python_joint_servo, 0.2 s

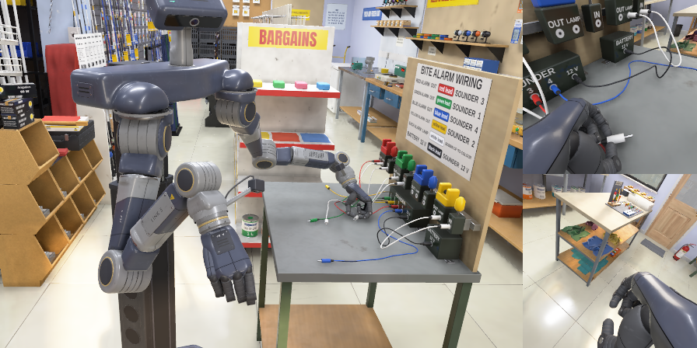R joints 67 28 -47 126 14 -104 43, 423 -343 184, 19 18 -97, 70 -71 0, 8, tips 17 30 106, 18 63 108, 7 44 74, -10 40 66, -21 39 60. L joints 85 49 -65 50 91 -69 -40, 438 508 -4, 3 -50 -87, -100 -6 0, 1, tips 18 -34 106, 19 -57 107, 7 -43 72, -10 -40 64, -21 -39 58. Torso joints 627. Base. Camera 722 -942 661, -40 85 -33, 90 44 5
right.servo_j([1.166, 0.490, -0.828, 2.199, 0.243, -1.824, 0.757])
right.gripper.move(0.008)
right.move_thumb(0.017, 0.030, 0.106)
right.move_index(0.018, 0.063, 0.108)
right.move_middle(0.007, 0.044, 0.074)
right.move_ring(-0.010, 0.040, 0.066)
right.move_little(-0.021, 0.039, 0.060)
left.servo_j([1.491, 0.860, -1.130, 0.876, 1.587, -1.207, -0.698])
left.gripper.move(0.001)
left.move_thumb(0.018, -0.034, 0.106)
left.move_index(0.019, -0.057, 0.107)
left.move_middle(0.007, -0.043, 0.072)
left.move_ring(-0.010, -0.040, 0.064)
left.move_little(-0.021, -0.039, 0.058)
torso.move(0.627)
base.move(0.000, 0.000, 0.000)

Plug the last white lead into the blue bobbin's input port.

right.move_thumb(0.017, 0.031, 0.106)
right.move_middle(0.007, 0.043, 0.073)
right.move_little(-0.021, 0.039, 0.059)
left.servo_j([1.490, 0.859, -1.130, 0.874, 1.588, -1.210, -0.697])
left.gripper.move(0.000)
left.move_thumb(0.018, -0.036, 0.105)
left.move_index(0.019, -0.053, 0.105)
left.move_middle(0.007, -0.043, 0.069)
left.move_ring(-0.010, -0.040, 0.061)
left.move_little(-0.021, -0.039, 0.056)
